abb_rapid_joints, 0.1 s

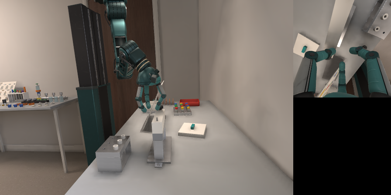R joints 62 8 107 33 -91 130, 308 -302 158, 0 0 -100, -100 7 0, 44, tips 0 -28 152, 27 16 153, -28 16 152. Torso joints 826. Base. Camera 460 -938 317, -25 95 -18, 97 24 -7
MoveAbsJ [61.8,8.3,107.1,32.9,-91.0,130.3], vmax, fine, tool0;
g_MoveTo 44.4;
Set_thumb [0.0,-28.3,151.9];
Set_index [27.0,15.6,152.7];
Set_middle [-27.7,16.0,152.4];
Set_torso [826.4];
Set_base [0.0,0.0,0.0];

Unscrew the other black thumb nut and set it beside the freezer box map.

MoveAbsJ [57.9,8.9,106.5,31.2,-88.8,133.6], vmax, fine, tool0;
g_MoveTo 45.9;
Set_thumb [0.0,-31.2,152.9];
Set_index [27.3,15.6,152.7];
Set_middle [-27.6,15.9,152.5];
